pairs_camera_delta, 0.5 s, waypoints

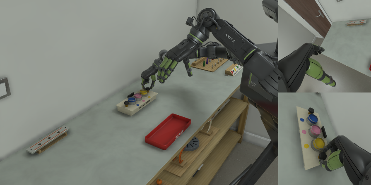R 55 -29 1829, 0 88 47, -97 12 -22, 13, tips 15 28 124, 15 68 125, 7 44 65, -10 40 58, -22 40 53. L 130 -61 1065, 0 89 46, 95 -14 28, 96, tips 15 12 123, 21 -106 124, 4 -106 125, -13 -107 122, -28 -104 102. Base. Camera 885, 0 -89 -46

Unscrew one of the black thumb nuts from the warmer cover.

R: position x=+0 y=+0 z=-1 rotation rx=-0.4 ry=+43.0 rz=+23.1 grip=-2 thumb thumb_x=+0 thumb_y=+1 thumb_z=+0 index index_x=+0 index_y=-2 index_z=+0 middle middle_x=+0 middle_y=+0 middle_z=+0 ring ring_x=+0 ring_y=+1 ring_z=-1 little little_x=+0 little_y=+0 little_z=+0 | L: position x=+1 y=+0 z=+0 | base forward=+0 left=+0 turn_left=+0.0
